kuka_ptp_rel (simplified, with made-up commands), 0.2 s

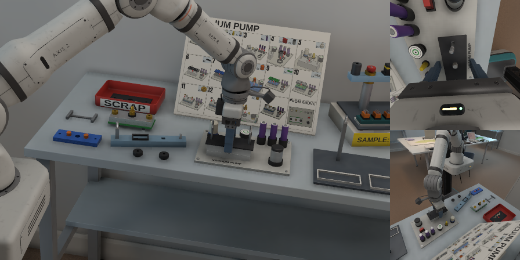R joints 53 53 77 0 50 -138, 451 -522 50, 1 0 -100, -100 9 -1, 70. Torso joints 480. Base. Camera -1063 -479 863, 89 3 -46, 7 -99 7

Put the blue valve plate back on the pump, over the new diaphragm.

PTP_REL {A1 -0.13, A2 -2.57, A3 0.45, A4 -0.26, A5 1.99, A6 0.29}
